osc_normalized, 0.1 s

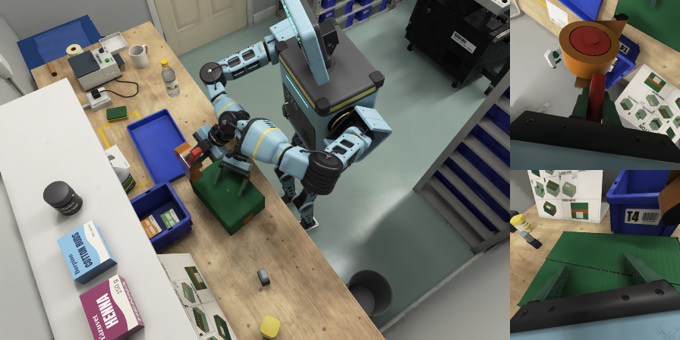R 456 124 119, 67 53 -53, 62 -78 0, 100. L 549 101 370, 72 -10 -69, -24 89 -38, 22. Base. Camera 599 754 1398, -19 -45 -87, -91 42 -2

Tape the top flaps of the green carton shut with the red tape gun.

[0.000, 0.000, 0.000, 0.000, 0.000, 0.000, -0.81, -0.013, -0.179, -0.044, 0.077, 0.019, -0.002, 1.00, 0.000, 0.000, 0.000]
